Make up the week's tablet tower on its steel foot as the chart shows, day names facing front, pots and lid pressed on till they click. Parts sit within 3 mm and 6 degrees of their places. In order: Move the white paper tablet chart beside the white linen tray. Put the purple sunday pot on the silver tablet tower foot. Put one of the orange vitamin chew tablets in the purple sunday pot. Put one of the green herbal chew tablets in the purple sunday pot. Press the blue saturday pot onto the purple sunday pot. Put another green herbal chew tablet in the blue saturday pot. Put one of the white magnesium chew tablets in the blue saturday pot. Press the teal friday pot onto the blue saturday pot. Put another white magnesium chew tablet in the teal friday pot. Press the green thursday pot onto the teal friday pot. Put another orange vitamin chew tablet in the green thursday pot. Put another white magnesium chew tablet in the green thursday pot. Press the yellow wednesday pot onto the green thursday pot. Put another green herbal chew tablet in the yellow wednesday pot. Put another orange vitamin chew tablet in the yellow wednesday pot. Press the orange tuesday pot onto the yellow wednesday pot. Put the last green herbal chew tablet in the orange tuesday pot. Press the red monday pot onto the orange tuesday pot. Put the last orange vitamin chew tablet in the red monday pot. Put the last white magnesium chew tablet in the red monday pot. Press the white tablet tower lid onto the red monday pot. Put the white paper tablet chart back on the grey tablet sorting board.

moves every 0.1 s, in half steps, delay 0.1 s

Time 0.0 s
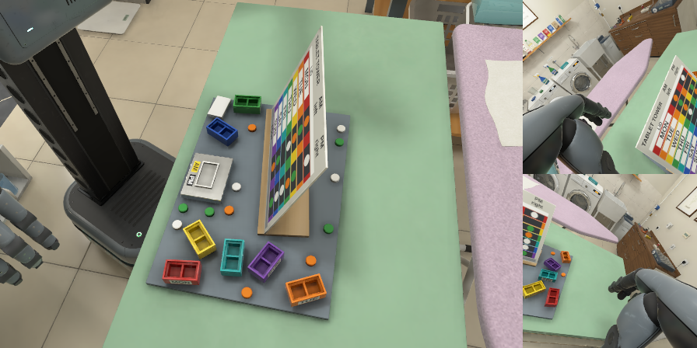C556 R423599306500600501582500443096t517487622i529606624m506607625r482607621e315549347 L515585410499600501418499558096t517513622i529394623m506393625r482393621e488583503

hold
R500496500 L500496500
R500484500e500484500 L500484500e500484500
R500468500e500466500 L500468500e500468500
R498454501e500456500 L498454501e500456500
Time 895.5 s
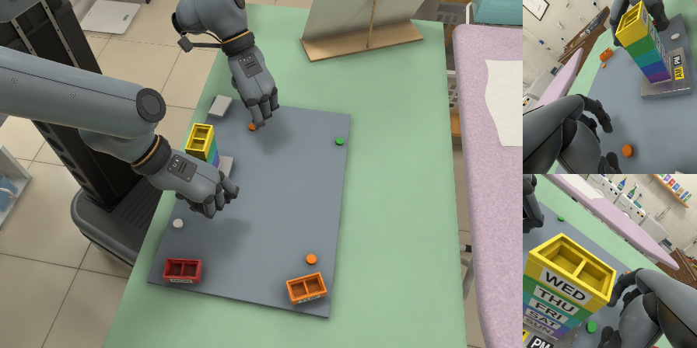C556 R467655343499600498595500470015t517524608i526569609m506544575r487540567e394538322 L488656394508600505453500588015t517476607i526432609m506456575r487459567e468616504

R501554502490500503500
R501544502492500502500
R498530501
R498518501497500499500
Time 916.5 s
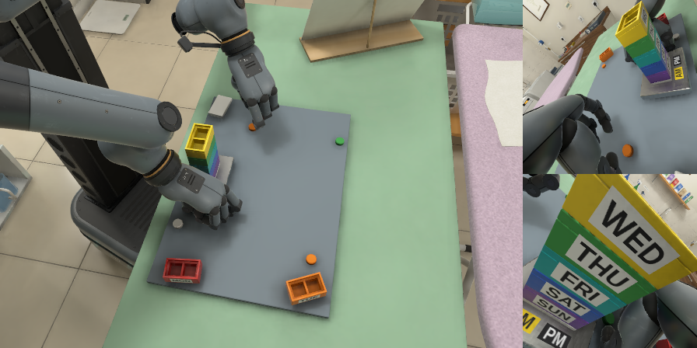C556 R467666343498600491595499470014t517525607i526568608m506544575r487540567e400548322 L488656394508600505453500588015t517476607i526432609m506456575r487459567e468616504

R499452498512498497500
R499436498511500496500e472446500
R500444500506500499500e479452503
R499462503e489470504
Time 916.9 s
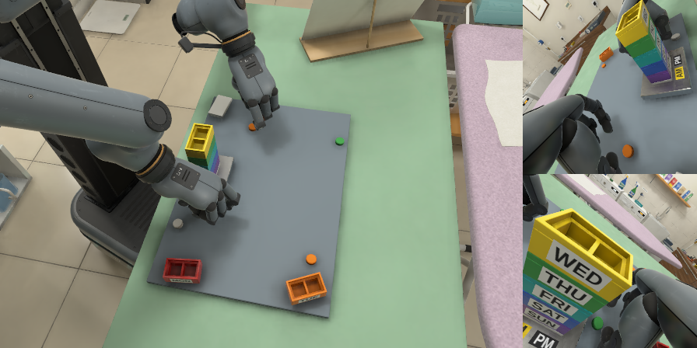C556 R467658343500600499596500471015t517524608i526568609m506544575r487540567e395541321 L488656394508600505453500588015t517476607i526432609m506456575r487459567e468616504

R500484500e495484503
R502496499e498492501
Re500498500
hold
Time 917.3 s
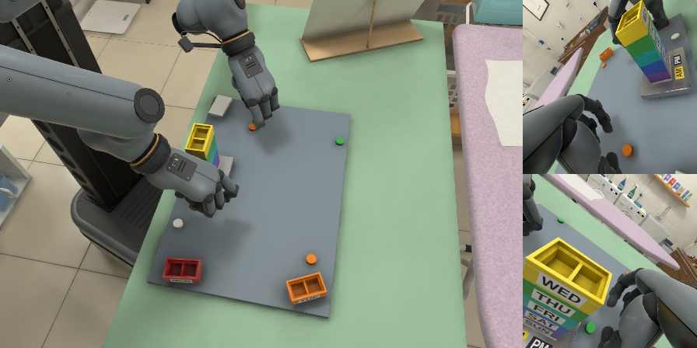C556 R467653343499600500596501471015t517524608i526568609m506544575r487540567e393537322 L488656394508600505453500588015t517476607i526432609m506456575r487459567e468616504

R498502501
R501516502496500500500
R501534502492500502500
R500548500490500503500
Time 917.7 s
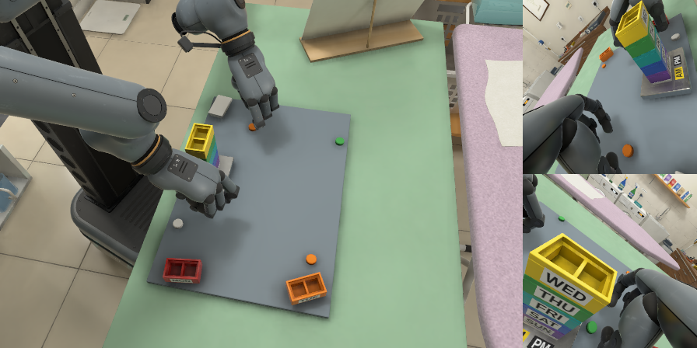C556 R467655343499600498596500471015t517524608i526568609m506544575r487540567e394538322 L488656394508600505453500588015t517476607i526432609m506456575r487459567e468616504

R500554500491500501500
R501544502493500500500
R499528503494500501500
R498518501
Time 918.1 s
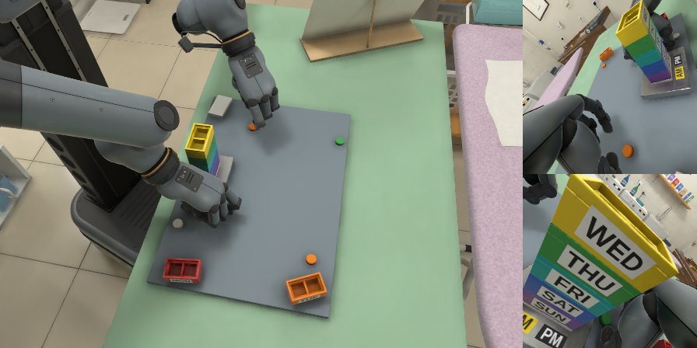C556 R467665343498600492596500471015t517524608i526568609m506544575r487540567e399546322 L488656394508600505453500588015t517476607i526432609m506456575r487459567e468616504

R500514500
hold
hold
hold
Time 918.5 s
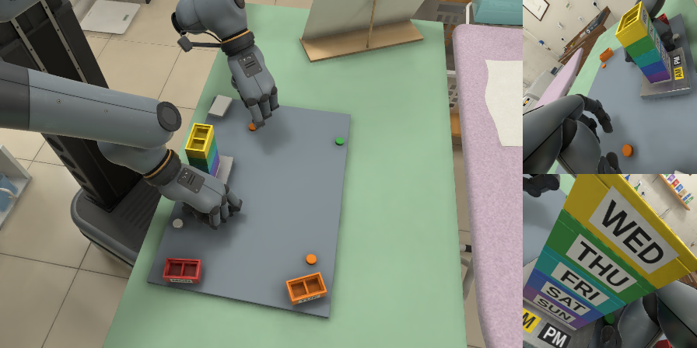C556 R467666343498600491596499471014t517525607i526568609m506544575r487540567e400548322 L488656394508600505453500588015t517476607i526432609m506456575r487459567e468616504

R497494499506500499500
R497476499511500498500
R499452498512500497500e478456499
R499438498511500498500
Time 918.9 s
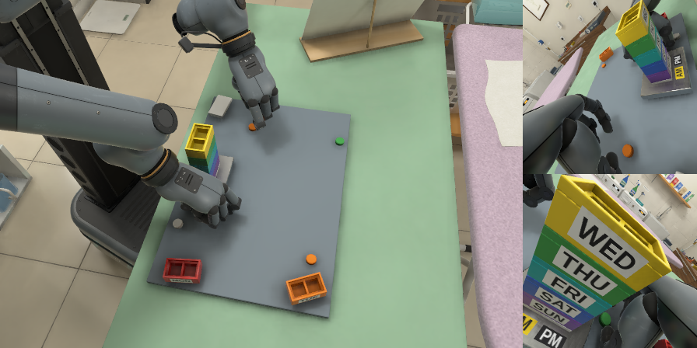C556 R467663343499600496596500471015t517524608i526568609m506544575r487540567e398547321 L489656394508600505453500588015t517476607i526432609m506456575r487459567e468616504

R500444500506500499500
R501462502
R500482500
hold
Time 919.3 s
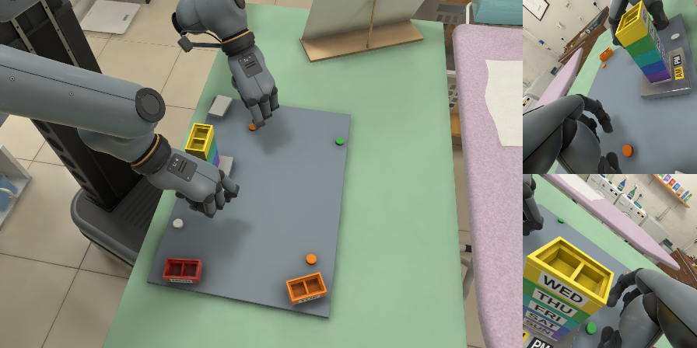C556 R467653343500600500596500471015t517524608i526568609m506544575r487540567e394537322 L488656394508600505453500588015t517476607i526432609m506456575r487459567e468616504

hold
hold
R500516500496500500500
R500536500492500502500
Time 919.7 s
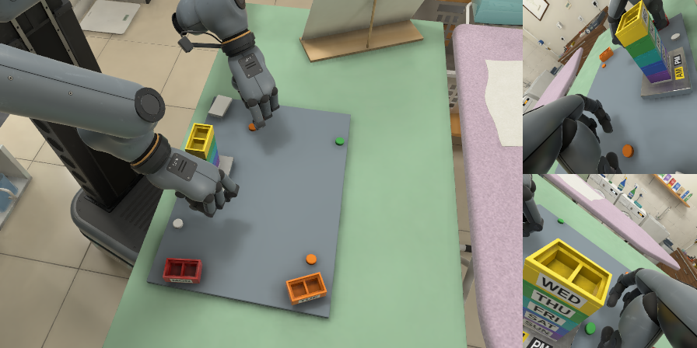C556 R467653343500600500596500471015t517524608i526568609m506544575r487540567e394537322 L488656394508600505453500588015t517476607i526432609m506456575r487459567e468616504

R499550503490500503500
R500554500490500503500
R500544500492500502500
R498530501494500501500
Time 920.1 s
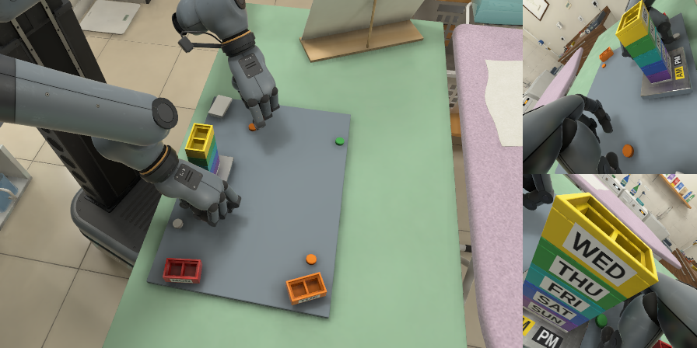C556 R467664343497600493596501471015t517524608i526568609m506544575r487540567e399544322 L488656394508600505453500588015t517476607i526432609m506456575r487459567e468616504

R498518501
R499514503
R498510501
hold
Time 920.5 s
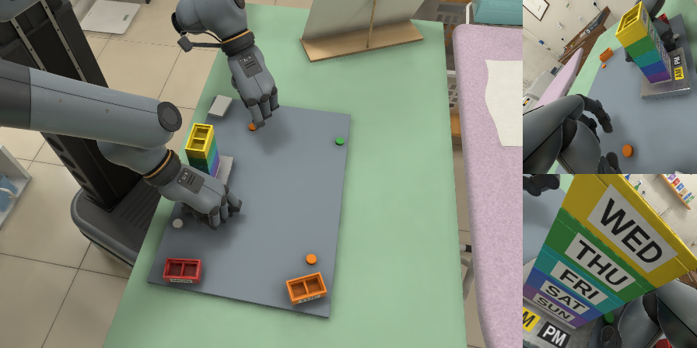C556 R467666343497600491596500471014t517525607i526568608m506544575r487540567e401548322 L488656394509600505453500588015t517476607i526432609m506456575r487459567e468616504

hold
R497494499506500499500
R497476499511500498500
R501452497511500496500
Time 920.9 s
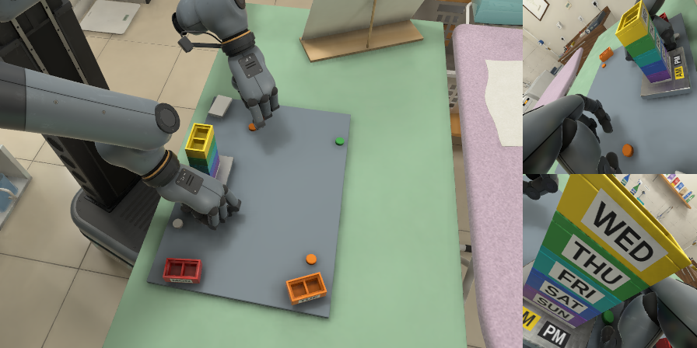C556 R467666343498600494596500471015t517524608i526568609m506544575r487540567e400547322 L488656394508600505453500588015t517476607i526432609m506456575r487459567e468616504

R499436498511500496500
R498444501
R501462502
R502482499e502478508
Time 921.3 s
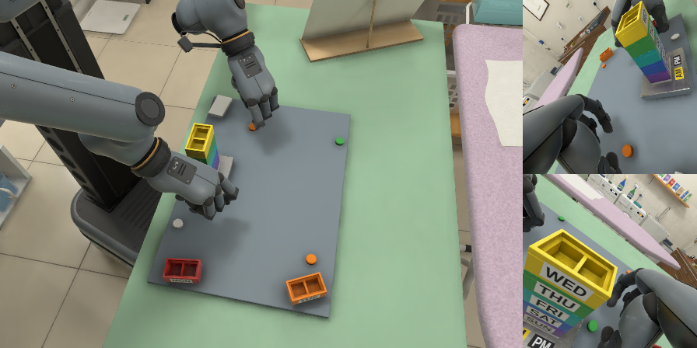C556 R467654343500600500596500471015t517524608i526568609m506544575r487540567e393539321 L488656394508600505453500588015t517476607i526432609m506456575r487459567e468616504

Re503490505
hold
R498500501
R498502501
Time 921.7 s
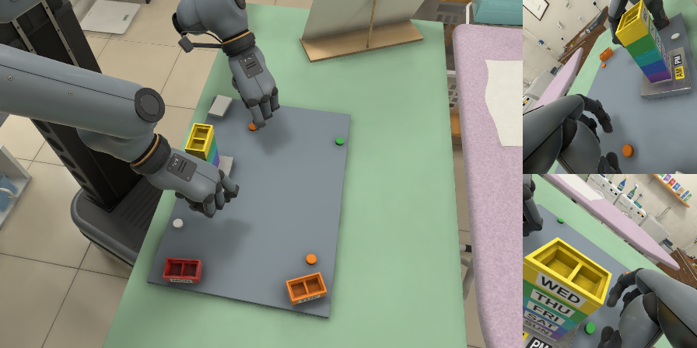C556 R467653343500600500596500471015t517524608i526568609m506544575r487540567e393537322 L488656394508600505453500588015t517476607i526432609m506456575r487459567e468616504

R501516502497500502500
R501534502492500502500
R499548503490500503500
R499554503490500503500
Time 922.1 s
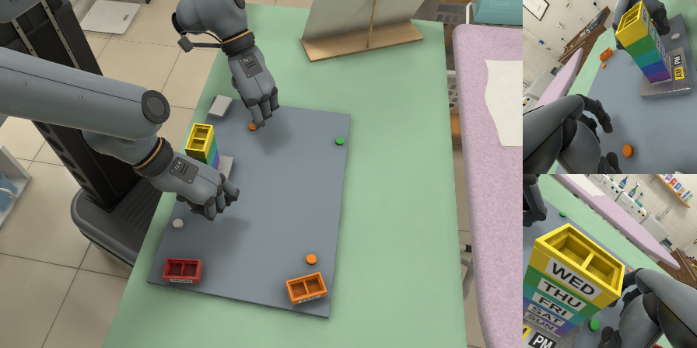C556 R467658343498600496596500471015t517524608i526568609m506544575r487540567e396539322 L488656394508600505453500588015t517476607i526432609m506456575r487459567e468616504

R501544502492500502500
R501528502494500501500
R500518500
R498514501
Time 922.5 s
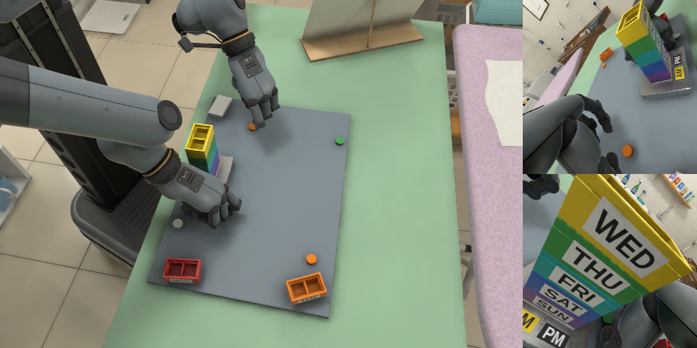C556 R467666343497600491596501471015t517524608i526568609m506544575r487540567e401547323 L488656394508600505453500588015t517476607i526432609m506456575r487459567e468616504

hold
hold
R498508501500500500500
hold
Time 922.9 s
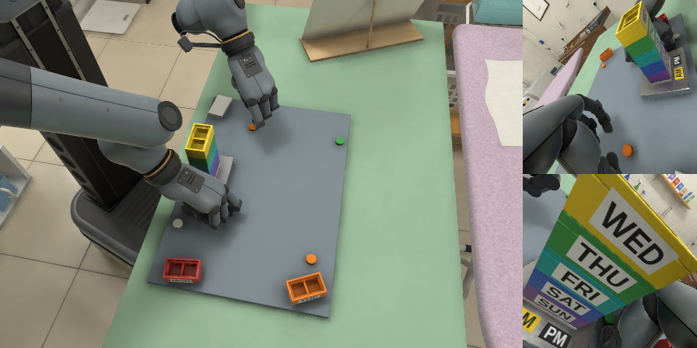C556 R467666343497600491596500470014t517525607i526568608m506544575r487540567e401548323 L488656394508600505453500588015t517476607i526432609m506456575r487459567e468616504

hold
R497494499506500499500
R497476499511500498500
R499450498512500497500
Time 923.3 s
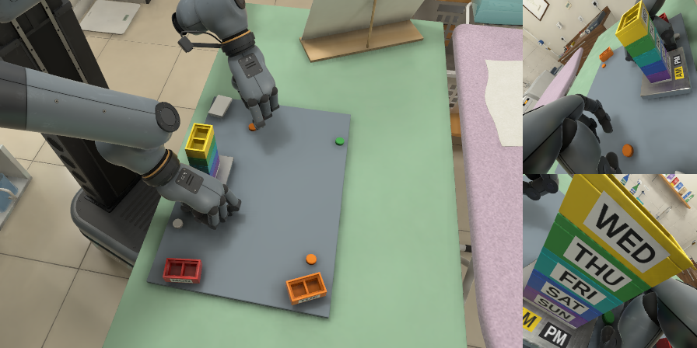C556 R467665343498600494595500470015t517524608i526568609m506544575r487540567e400548322 L488656394508600505453500588015t517476607i526432609m506456575r487459567e468616504

R499436498511500498500
R498446501506500499500
R501464502
R500484500
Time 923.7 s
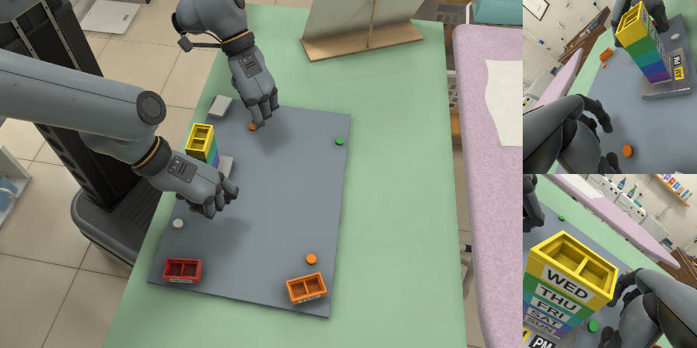C556 R467654343500600500595500470015t517524608i526569609m506544575r487540567e394539322 L488656394508600505453500588015t517476607i526432609m506456575r487459567e468616504

hold
hold
R500498500
R500500500
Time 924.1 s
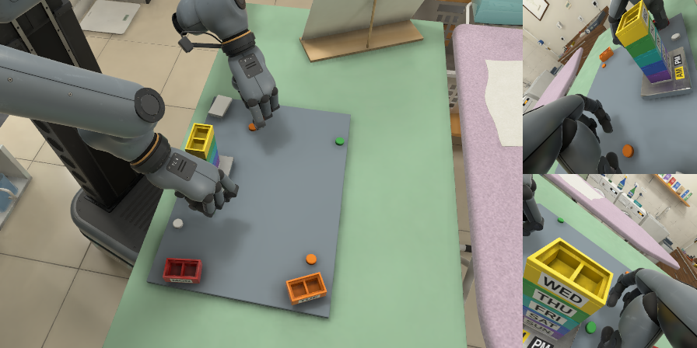C556 R467653343499600500595501470015t517524608i526569609m506544575r487540567e393537322 L488656394508600505453500588015t517476607i526432609m506456575r487459567e468616504

R500516500496500500500
R501534502492500502500
R500548500490500503500
R502552499489500502500
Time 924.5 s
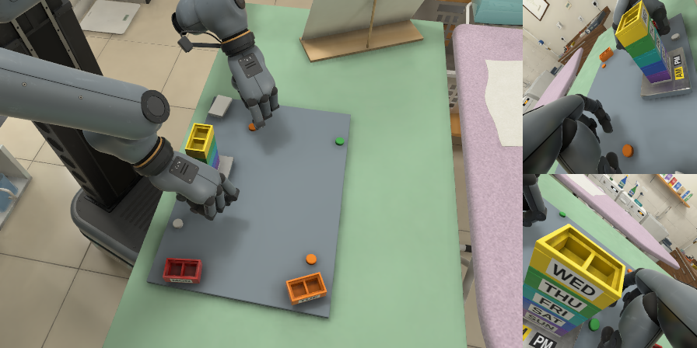C556 R467658343498600496595501470015t517524608i526569609m506544575r487540567e395540322 L488656394508600505453500588015t517476607i526432609m506456575r487459567e468616504

R503544501
R499530503496500500500
R498518501
R500512500
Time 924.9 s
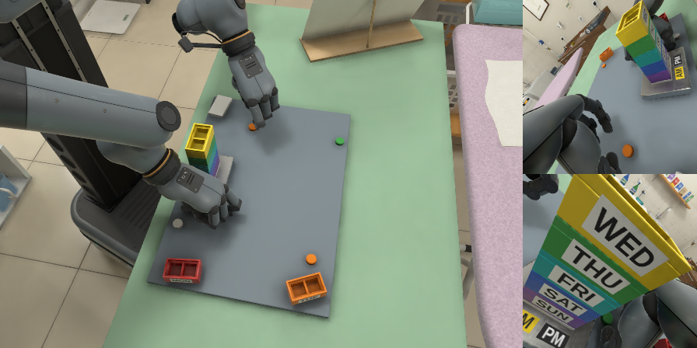C556 R467666343497600491595500470015t517524608i526569609m506544575r487540567e400547322 L488656394508600505453500588015t517476607i526432609m506456575r487459567e468616504

hold
R497508499
hold
hold
R497492499504500500500
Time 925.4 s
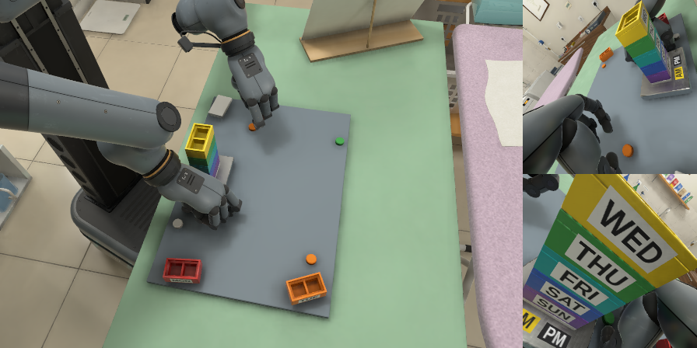C556 R467666343498600491595499470014t517525607i526568609m506544575r487540567e400548322 L488656394508600505453500588015t517476607i526432609m506456575r487459567e468616504

R497474499511500498500
R499452498512498497500
R499438498511498498500
R500446500506500499500
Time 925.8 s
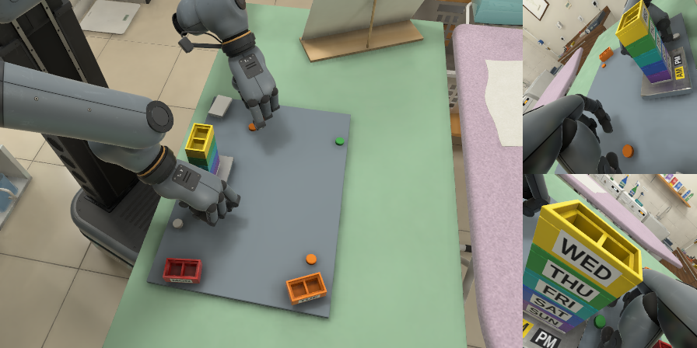C556 R467659343499600498596500471015t517524608i526568609m506544575r487540567e396544321 L488656394508600505453500588015t517476607i526432609m506456575r487459567e468616504

R501464502
R500482500
hold
hold
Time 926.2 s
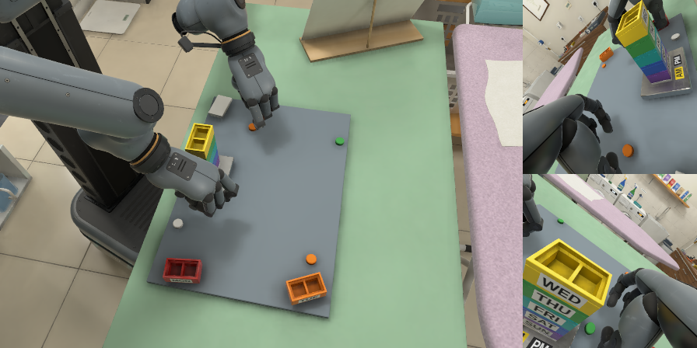C556 R467653343500600500596500471015t517524608i526568609m506544575r487540567e392537321 L488656394508600505453500588015t517476607i526432609m506456575r487459567e468616504

hold
R501516502497500502500
R501536502492500502500
R499550503489500502500
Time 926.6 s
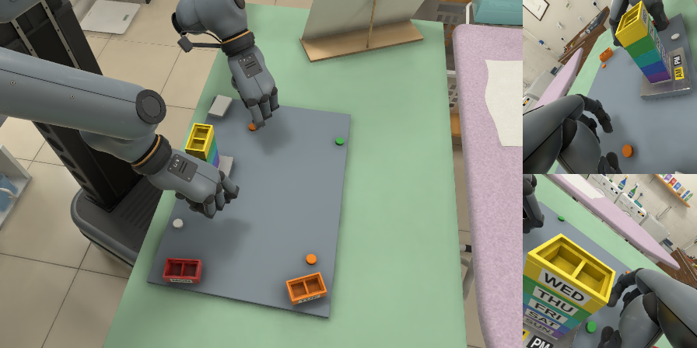C556 R467655343499600498596501471015t517524608i526568609m506544575r487540567e393538322 L488656394508600505453500588015t517476607i526432609m506456575r487459567e468616504

R501554502489500502500
R500544500492500502500
R499530503496500500500
R498520501
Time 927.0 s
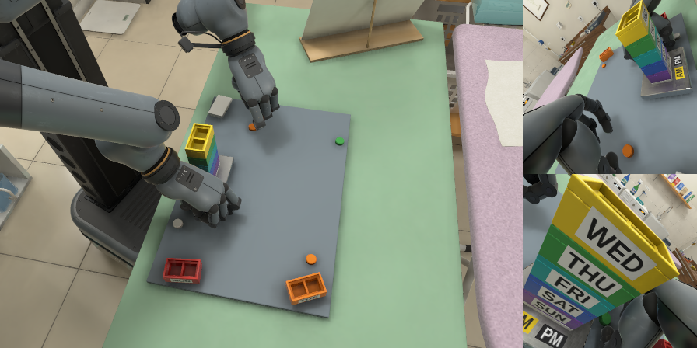C556 R467665343497600492596500471015t517524608i526568609m506544575r487540567e399547322 L488656394508600505453500588015t517476607i526432609m506456575r487459567e468616504

R498514501498500501500
hold
hold
hold
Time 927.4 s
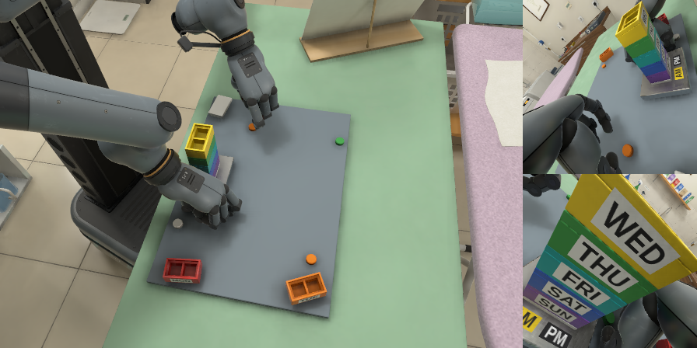C556 R467666343497600491596500471014t517525607i526568608m506544575r487540567e400549322 L488656395508600505453500588015t517476607i526432609m506456575r487459567e468616504

R497494499506500499500
R496476498512500497500e481476495
R500452496512500497500
R499438498510500497500
